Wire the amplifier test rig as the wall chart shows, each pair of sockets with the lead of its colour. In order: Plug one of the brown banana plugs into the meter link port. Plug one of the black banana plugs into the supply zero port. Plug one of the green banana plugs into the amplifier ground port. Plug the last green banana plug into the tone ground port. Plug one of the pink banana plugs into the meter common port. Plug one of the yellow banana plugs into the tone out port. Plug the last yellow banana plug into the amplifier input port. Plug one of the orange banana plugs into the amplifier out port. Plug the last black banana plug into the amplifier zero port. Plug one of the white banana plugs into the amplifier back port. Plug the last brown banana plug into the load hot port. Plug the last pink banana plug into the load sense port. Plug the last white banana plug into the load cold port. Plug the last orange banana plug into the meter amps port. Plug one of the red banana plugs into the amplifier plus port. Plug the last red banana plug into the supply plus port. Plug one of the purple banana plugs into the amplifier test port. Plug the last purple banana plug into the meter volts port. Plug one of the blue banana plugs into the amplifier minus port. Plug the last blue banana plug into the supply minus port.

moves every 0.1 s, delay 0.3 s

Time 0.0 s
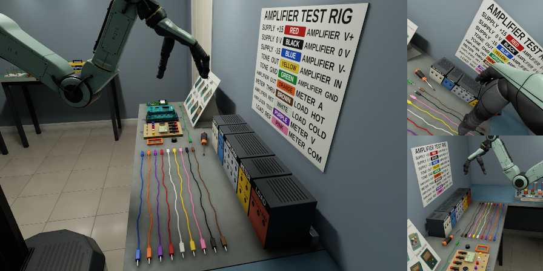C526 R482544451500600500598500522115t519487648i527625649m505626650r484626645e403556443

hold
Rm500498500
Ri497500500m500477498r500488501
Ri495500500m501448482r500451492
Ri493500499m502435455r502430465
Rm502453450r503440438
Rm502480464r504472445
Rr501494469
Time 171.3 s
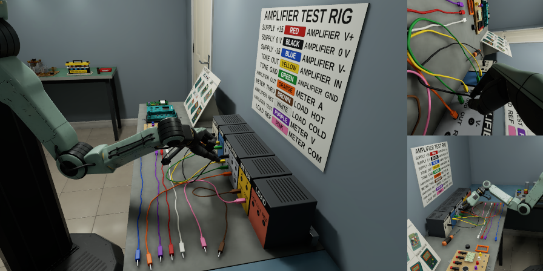C526 R511621451574567510487500599000t520541648i522563651m507552590r487548580e397611424

Rt502512496i503484494m500500497r500500497
R501500500t502518493i504477491
Rm500500496r500500496
Rm500500496r500500496
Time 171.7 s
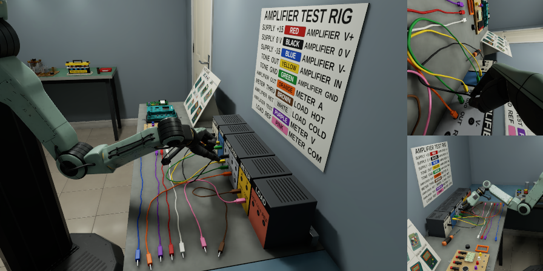C526 R511621451574567509487500599000t519545649i522564651m508552589r487548580e397611424

Rm500500496
R501501500t502526489i504471486m500500496r500500497
R503500501t502530487i505467483m500500496r500501497
R505500501m500500496r500501497
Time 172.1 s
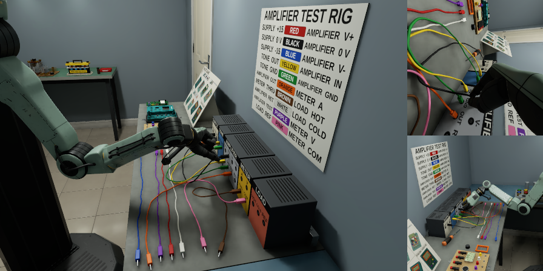C526 R511621451574567509487500599000t521544648i524562651m508553584r487549574e397611424

R508500501m500500496r500501497
R510500502r500501497
R510500501m500501498
R511500501r500501498
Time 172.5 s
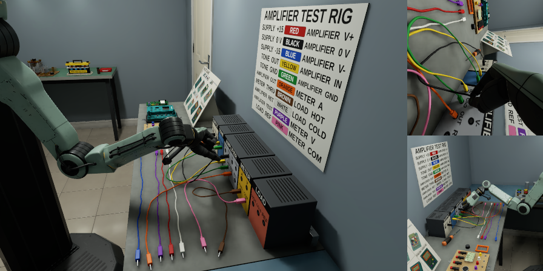C526 R512621451574567509487500599000t520545648i523562650m508553579r487549571e397610424

R513500503m500501499r500502499
R513500503
R512499501
R512500500
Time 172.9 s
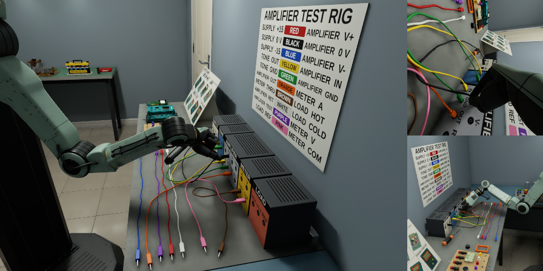C526 R514621452573567510487500599000t521547647i523558649m508554576r487551568e399609424

hold
hold
R506500500t502526489i505474487m500500501r500499501
R501500500t501513495i502488494m500499505r500498504
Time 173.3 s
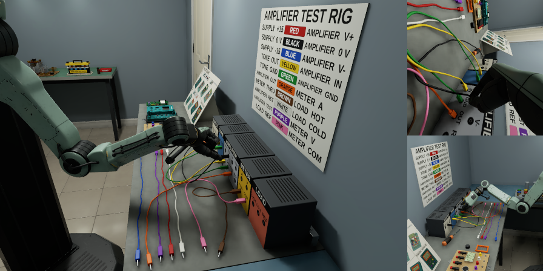C526 R514621452573568510487500599000t521547648i523559649m508554576r487552567e400609424

R501500500t500498500i499508500m500500507r500497509
R501500500t499491501i497517501m500498510r500500508
R500499500t499489502i497516501m500499509r500499507
R499498500500501500500t499490501i498512500m500500503r500499505
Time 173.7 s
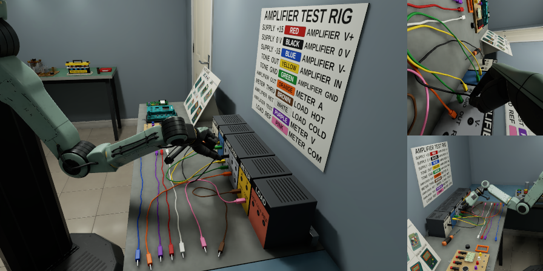C526 R513621452574567509487500599000t520547647i523560649m508553579r487550570e399610424

R495491501500505503500t500497500i500503500m500500503
R491484503501509506500i500499500
R487483506502512508500t500502500
R485485510502514510500
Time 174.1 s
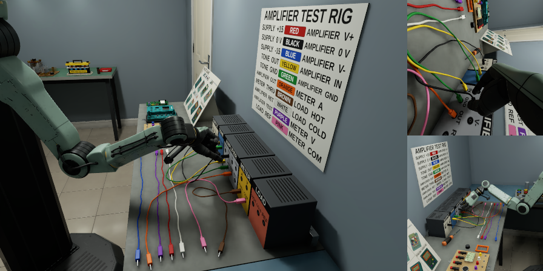C526 R513621452573567508489500599009t519536649i521577650m508552588r487549579e398610424

R484488512503514510500m499501500
R483490514504514510500
R482493515505515510500
R481496515505515510500
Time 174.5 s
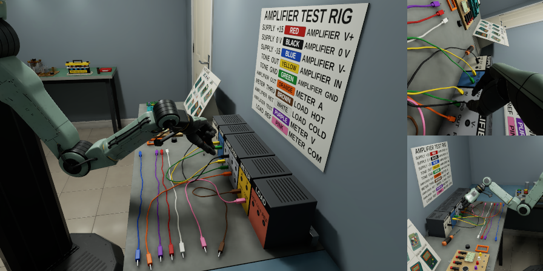C526 R508615454566575498505498600007t519537649i521575650m508552590r487548580e397611427

R481498516505514509500
R481499517505514509500
R481500517505514509500
R480501517506515509500
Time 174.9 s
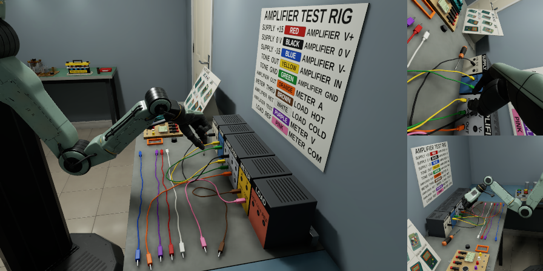C526 R498612461551586490531493595007t519538649i521575650m508553589r487548580e394612431

R480502517506515509500
R481502517506514509500
R481504517506514509500
R480505517506514509500
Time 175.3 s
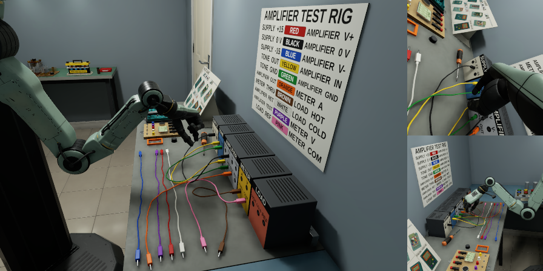C526 R489612468536593487553491585007t519538649i521575650m508553590r487548580e390613435

R480505516507514508500
R481505516507515508500
R482508515507515509500
R482508515507514508500
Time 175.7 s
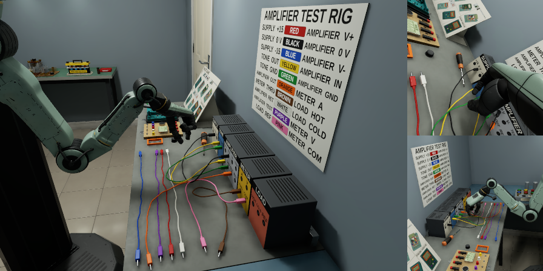C526 R479614476520597490571492570007t519538649i521575650m508553590r487548580e386615438

R483509514507514508500
R483510513507514508500
R484512512508514507500
R486513511508514506500
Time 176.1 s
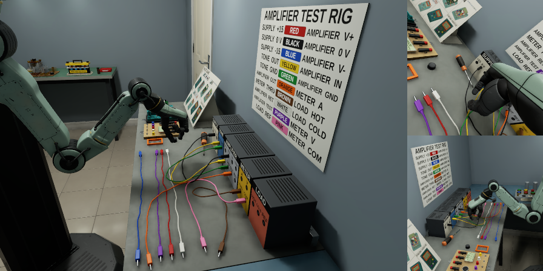C526 R470618483507600498585495552007t519538649i521575650m508553589r487548580e382616440

R488516509508514506500
R490518507509514506500
R494517504508512504500
R497514501505508502500
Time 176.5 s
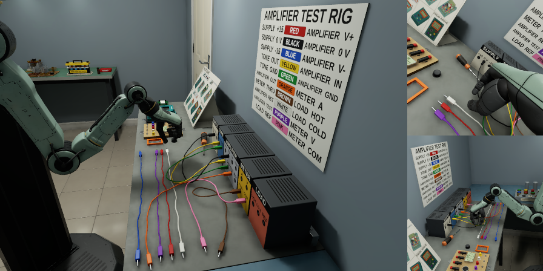C526 R463623488497600509595500531007t519538649i521575650m508553589r487548580e376618440

R498508500502504501500
R499502500501501500500
R500500500
hold
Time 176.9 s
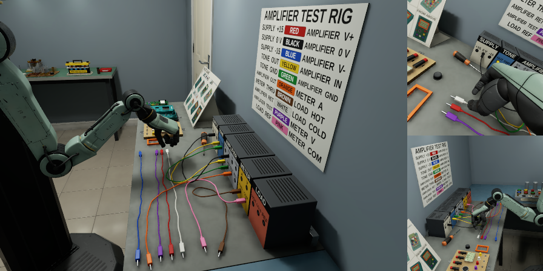C526 R461630490494598519599503517007t519538649i521575650m508553590r487548580e370619438

hold
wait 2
R500508508t500502500i500498500r500500499
R500516516t501508498i501492498m500500498r500500498
R500519516t500503499i500497499m501500500r500500499
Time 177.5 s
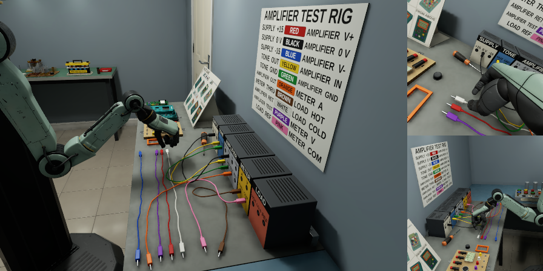C526 R461630490494598520599503516007t519538649i521575650m508553590r487548580e369619437

R500517511t500499500i500501500m500500501r500500501
R499516505m500500501r500500501
R499514501t500497501
R500508500
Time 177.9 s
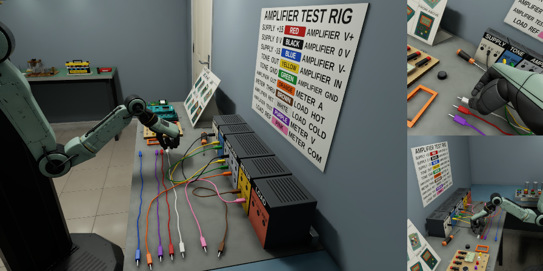C526 R461637496494598520599503516000t520542648i522570649m508553589r487548579e368619438

Rt500498501
R501503501i500497500
Ri500498501
Ri500497501
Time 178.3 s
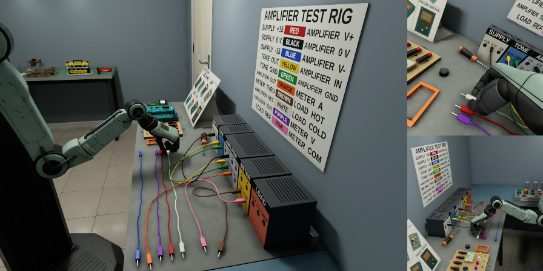C526 R460641497494598520599503516005t520538649i521572650m508553590r487548580e366620437

Ri500495500
Ri501494500
Ri501493500
Rt500502499i501493499
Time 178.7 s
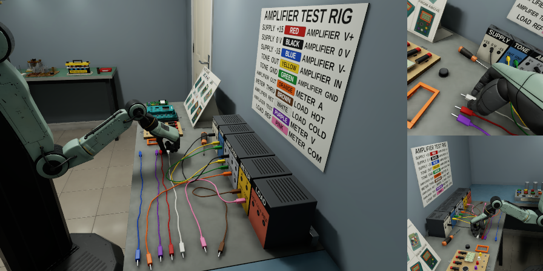C526 R461641497494598520599502516005t519537649i521571651m508553590r487548580e366620437

Rt501511498i502490497m500500499r500500499
Rt501518495i503484493m500500496r500500496
Rt502522493i504480491
Ri503479491m500500496r500500496
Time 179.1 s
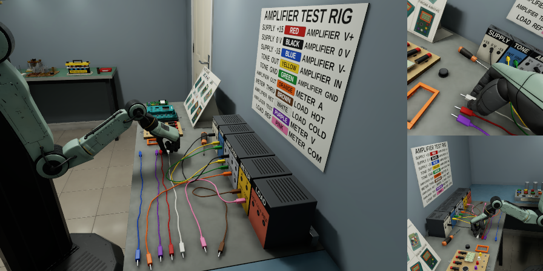C526 R461641497495598520599502516003t520538649i522566651m508553590r487548580e366620437

Rt503519494m500500496r500500497
Ri503480492m500500496r500500497
Rm500500496r500500497
R499499499t504520494m500500496r500501497
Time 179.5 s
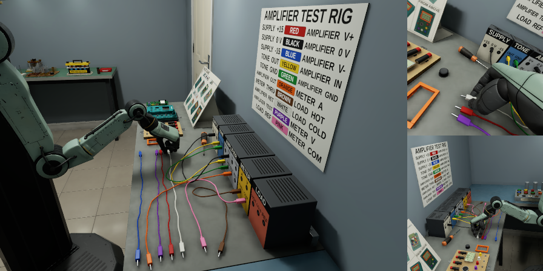C526 R461641497494598520599502516000t518541648i522566650m508553585r487549575e366620437

R496487497500502500500
R492474492500504500500t504516495i501482493m500500497r500501497
R482473480501509500500t503510497i499488496m500500497r500501497
R472480468501514500500t504512497i501486495m500501497
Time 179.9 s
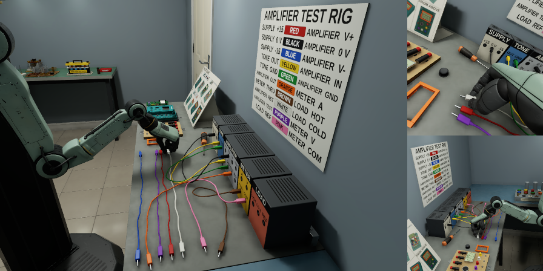C526 R460641497494598520599503516000t519541648i524566651m508553580r487549572e366620437

R470485462501517500500t504515496i503484494r500501498
R474487461501518500500t503517495i503482493r499502499
R483490461500519501500t503519494i503480492
R490491462500519501500t503520493
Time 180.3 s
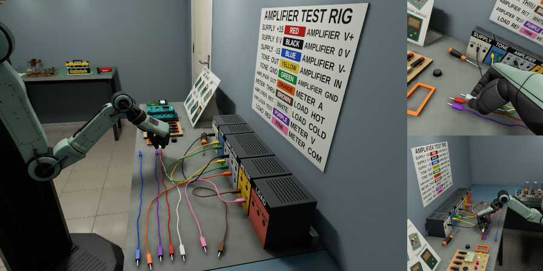C526 R452630486498597522600502499000t520541649i522566651m508554576r487550568e361621434

R496492463501518500500i503480492
R499493463501518500500
R502493463500519500500
R505493464500519500500
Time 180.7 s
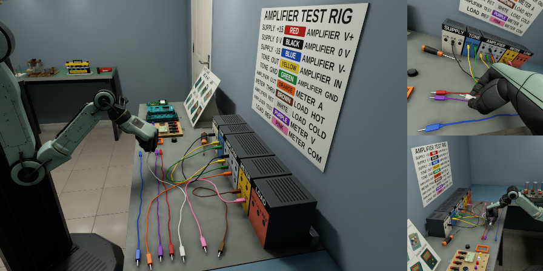C526 R445625470505597524596502472000t520541649i525566651m508554576r486552567e351621429

R508494465500519499500
R511494465500519499500
R514493467500519499500
R517493469500519499500
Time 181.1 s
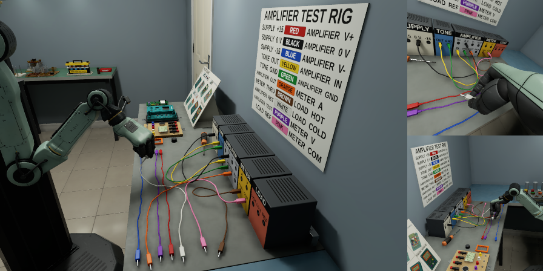C526 R447622454512596523584502446000t519541649i523566651m508554576r486552567e349621428

R521493472500519500500
R526492475500518499500t505519493
R532492478499518499500
R536493480499519499500
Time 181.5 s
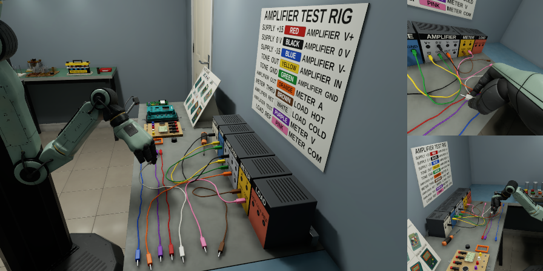C526 R453620440520596520566502425000t519541649i523566651m508554576r486552567e355621430

R542493484500519499500
R547494487500518499500
R550498490499517499500
R550503493499515498500
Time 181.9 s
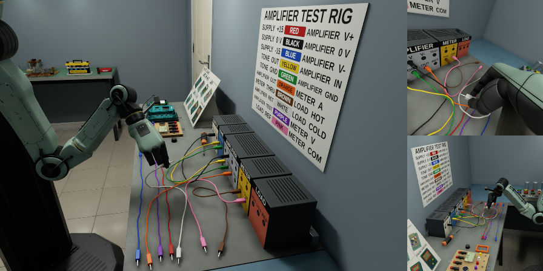C526 R468616430526596514543502410000t520541648i523566651m508554576r486552567e371619433

R548511497500513498500
R546518500500510499500
R540521503500506499500
R534522505500504499500
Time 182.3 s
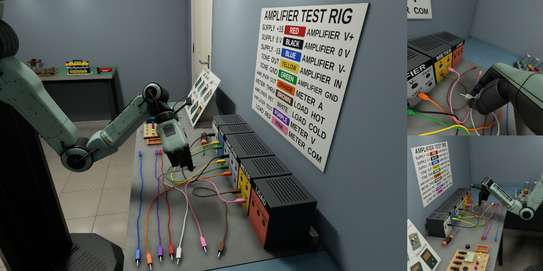C526 R490617426529595507519501402000t520541648i523566651m508554576r486552567e392613437

R526521504
R520519504
R517517504500500499500
R515515504
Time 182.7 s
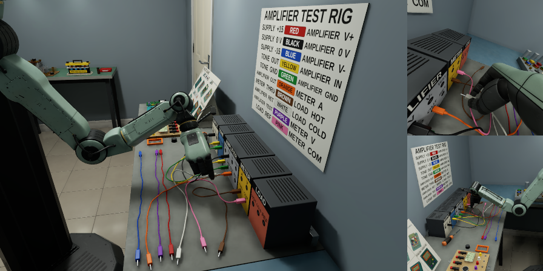C526 R507626427530595504510501400000t520541648i523566651m508554576r486552567e404606439

R509509502
hold
R500500500t504517495i502483494
Rt503511497i500489496
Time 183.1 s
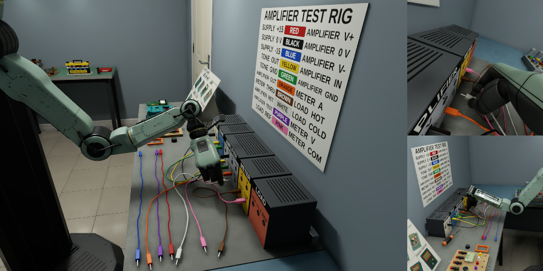C526 R514633428530595504509501400000t520541648i523566651m508554576r486552567e409603440

Rt503509498i501490497
hold
hold
Rt501510497
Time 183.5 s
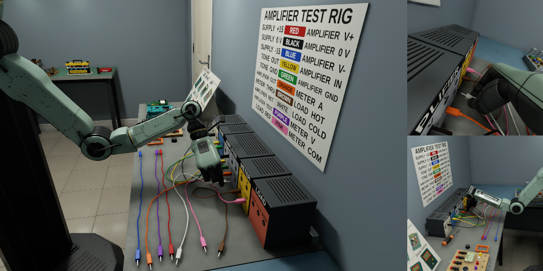C526 R515633428531595504509501400000t521541649i522567651m508554576r486552567e409603440

hold
hold
hold
hold
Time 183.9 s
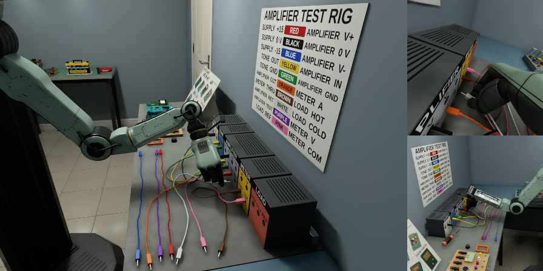C526 R515633429531595504510501400001t522541649i522567651m508554576r486552567e409603440

hold
hold
hold
Rt500509497
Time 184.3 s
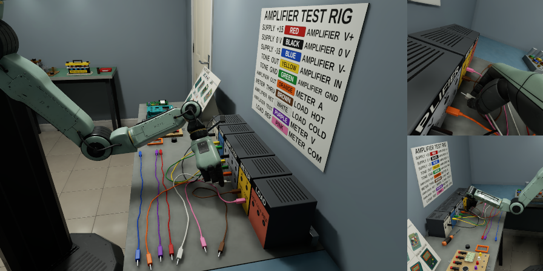C526 R515633429531595504510501400001t522541649i522567651m508554576r486552567e409603440

hold
hold
hold
hold
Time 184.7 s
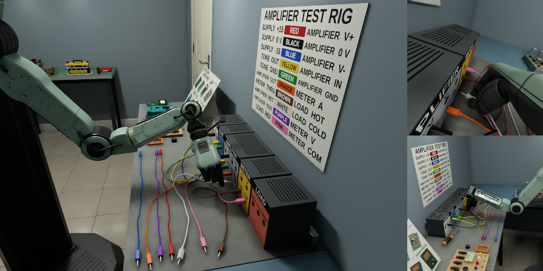C526 R515633429531595504510501400001t522541649i522567651m508554576r486552567e409603440

hold
hold
R503500500499495500500
R506500501499490500500
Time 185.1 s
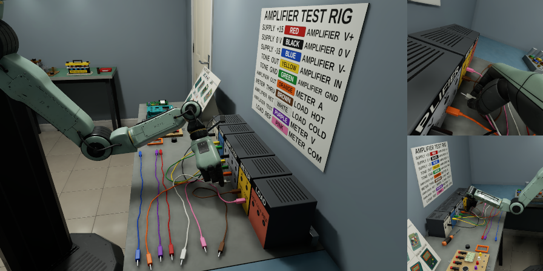C526 R515633429531595504510501400001t521540648i522567651m508554576r486552567e409603440

R507500501499490500500
R508499501499492500500
R509499501499496501500
R509500502500499501500t499510498
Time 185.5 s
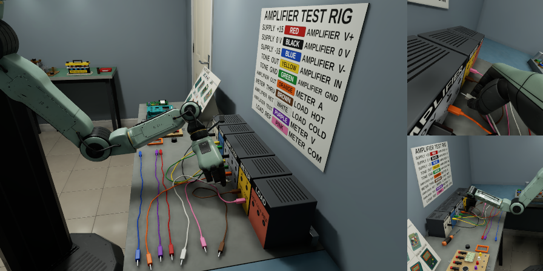C526 R516633429530595506519500402001t521540648i522567651m508554576r486552567e408603440

hold
R502499500i502488496
Rt501512497i502486495
R501500501t501514496i502484494
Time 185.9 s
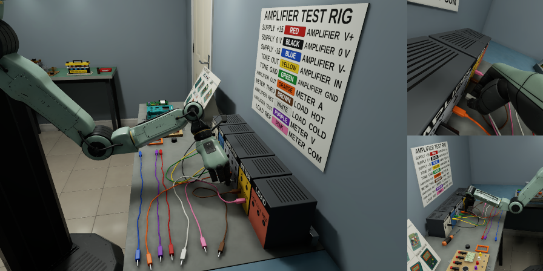C526 R520633430528596507524500403001t521541649i522567651m508554576r486552567e410602440

Rt501516494i502483493
R502500502500500502500t502519493i504480492
R505498503499500505500t502520493i504479492
R506497503499500506500
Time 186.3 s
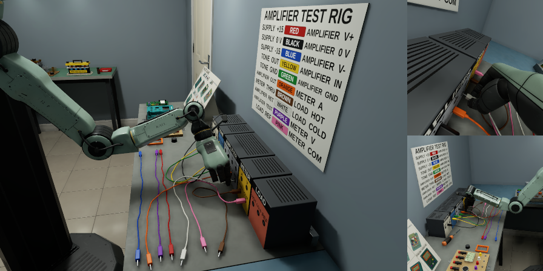C526 R520633429528596507524500403000t520541649i522566651m508554576r486552567e411602440

R506498502499500505500i502479492
R505499501499500503500
R504499502
R504501503500499501500
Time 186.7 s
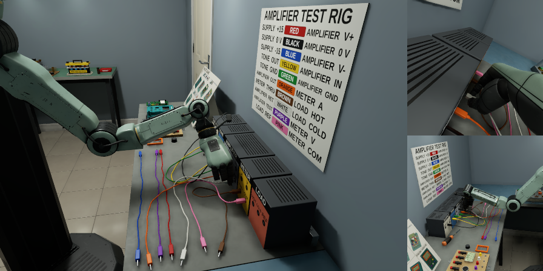C526 R521632430522597505523500403000t521542648i524567651m508554576r486552567e415599441

R504501503
R504499503
R504499502
R503500501501501496500t501510497i502488496
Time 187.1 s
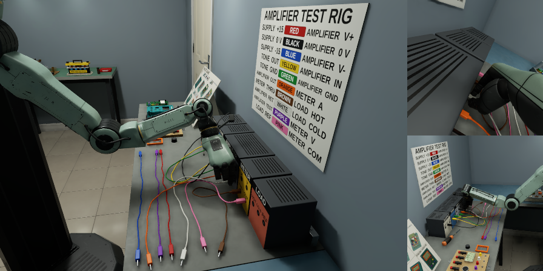C526 R522632430519598504524500403000t520542648i522567651m508554576r486552567e417596441

R501501501504502490500t500501500i500499500
R499501501505502485500t501499500i500501500
R497502500505503484500t501499500
R495502499506504484500t501499500i500500499
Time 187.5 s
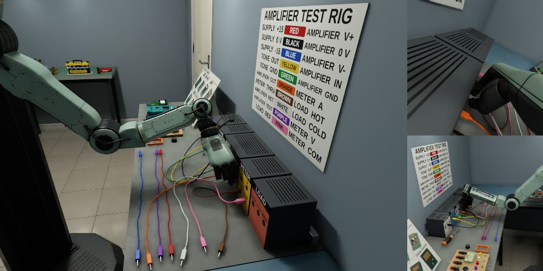C526 R522632430523597505522500403000t519542648i521568651m508554576r486552567e417597441

R495502499506503484500t500499500
R493503499505503484500t500495500i499504500
R488505498505504484500t500494500i499507499m500499506r500498505
R483506498506503484500t500504500i500497499m500499514r501496512
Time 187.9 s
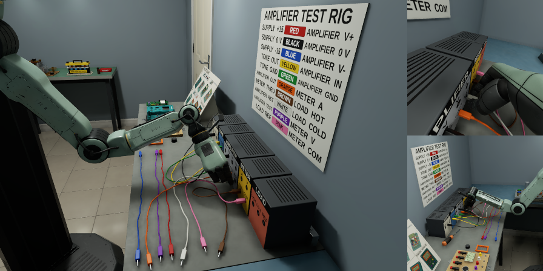C526 R522632430546588512518504402003t519540648i521570651m508554576r486552567e407605439

R483506498506503484500t500505500i500497499m500499513
R486506497505504484500i500499500
R492505499505504484500t500504500
R496504500505502487500t500504500r500500501
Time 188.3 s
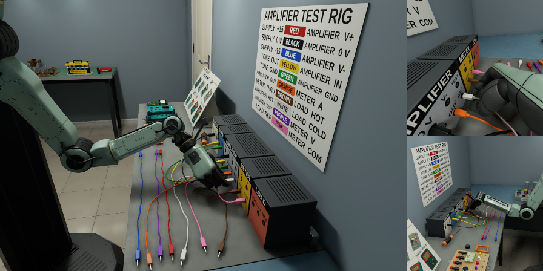C526 R518634430563576516515507401007t519537648i521574650m508552582r486550573e392613436

R498502500502501493500
Rt500504500
Rt500504500
Rt500504500
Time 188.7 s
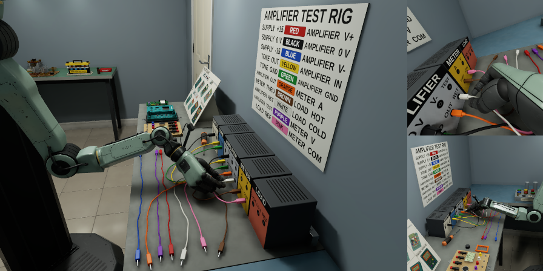C526 R515635429580557518513512402000t519544649i521572650m508553590r487548580e380617434

Rt500504500
R501500500t500504500
Rt500504500
Rt500506500
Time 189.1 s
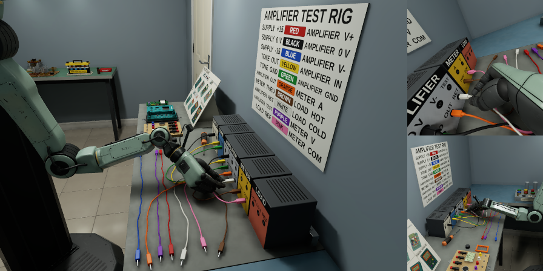C526 R515635429581557517513512402000t519548649i521572650m508553590r487548580e379617434

R501500499t501506498i501493498m500500499r500500499
Rt502513495i502486496m500499496r500500497
Rt503519492i504480493r500500496
Rm500500496
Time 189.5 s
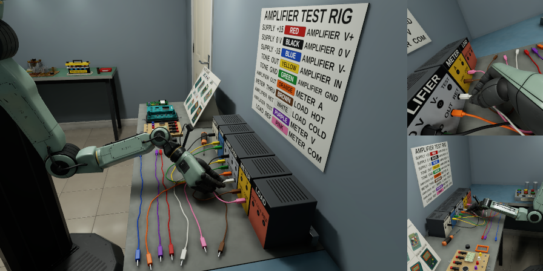C526 R515635430581557517513512402000t519550649i521572650m508553590r487548580e379617434

R501500501t503523490i504478491m500500496r500500496
R503499503t503529486i504473487m500500496
R505498504i504473487m500500496r500500497
R508499504m500500496r500501497
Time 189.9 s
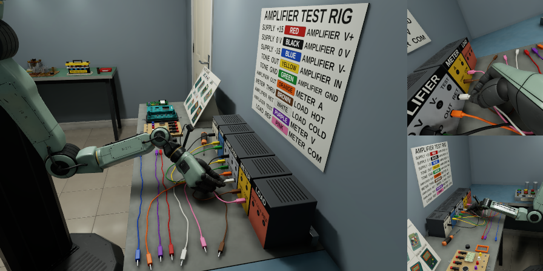C526 R515635429581557517512512401000t521553648i523568649m508552586r487548576e379617434

R510500503m500500496r500501497
R510500504m500500496r500501497
R510500504m500501497r500501497
R511500503m500501498
